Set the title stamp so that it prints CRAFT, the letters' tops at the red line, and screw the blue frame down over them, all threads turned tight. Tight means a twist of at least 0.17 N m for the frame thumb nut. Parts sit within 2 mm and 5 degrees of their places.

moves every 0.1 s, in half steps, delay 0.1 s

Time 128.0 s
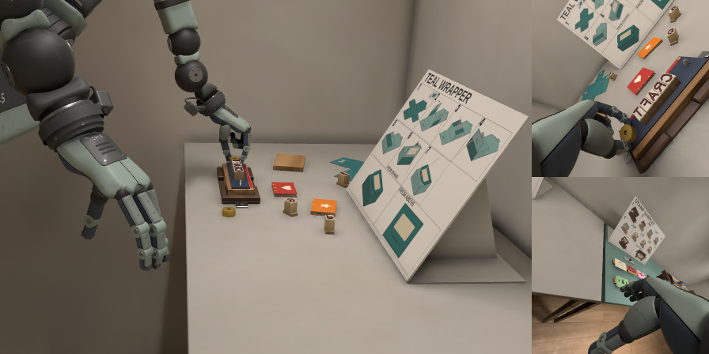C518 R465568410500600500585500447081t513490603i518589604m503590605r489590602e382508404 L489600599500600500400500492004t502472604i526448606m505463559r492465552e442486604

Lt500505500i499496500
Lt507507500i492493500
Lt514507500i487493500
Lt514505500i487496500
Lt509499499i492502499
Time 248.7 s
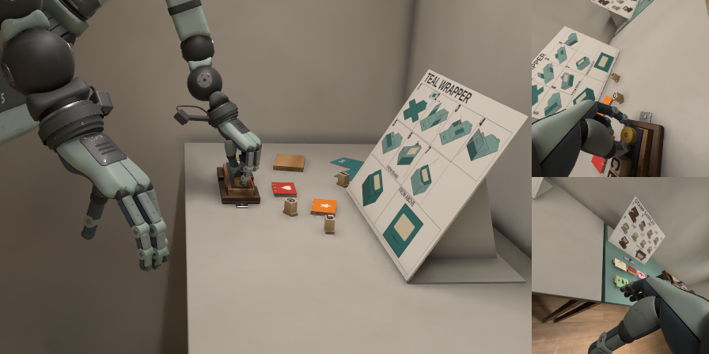C518 R465568410500600500585500447081t513490603i518589604m503590605r489590602e382508404 L493600564500600500412500548004t500473604i525450605m505463559r492465553e449487587

Lt504506500i497494500
Lt511507500i490493500
Lt515506500i486494500
Lt512502500i490498500
Lt507495499i495505499
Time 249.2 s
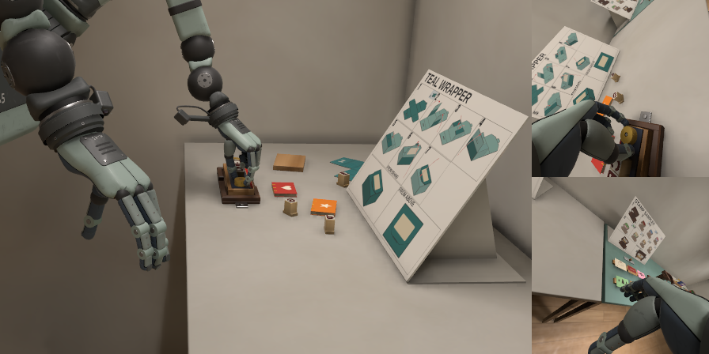C518 R465568410500600500585500447081t513490603i518589604m503590605r489590602e382508404 L493601564500600500412500548015t508480604i518442605m505463559r492465553e449488587

Lt502488497i500513497
Lt501485496i502516496
Lt497487497
hold
Lt497487497i503513496
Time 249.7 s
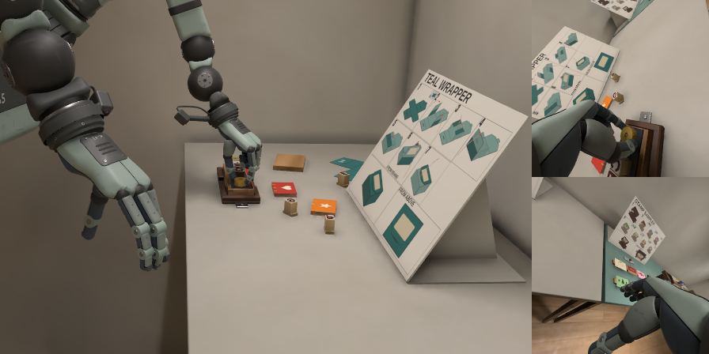C518 R465568410500600500585500447081t513490603i518589604m503590605r489590602e382508404 L493601564500600500412500548010t513477604i513446605m506463559r492465553e449488587

L498500502t497486496i503514495
Li504515495
Lt498485497
Lt499484497i502515495
Lt500484498i500515496
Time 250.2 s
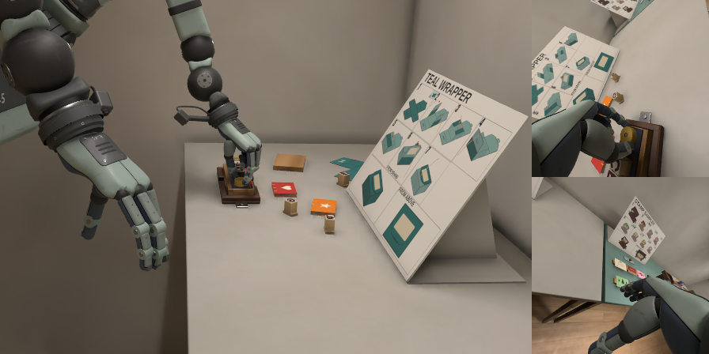C518 R465568410500600500585500447081t513490603i518589604m503590605r489590602e382508404 L493601564500600500412500548008t506475604i520448605m505463559r492465553e449488587

Lt502484498
Lt496498500i503502500
Lt495501500i504499500
Lt496502500i504497500
Lt501505500i499495500
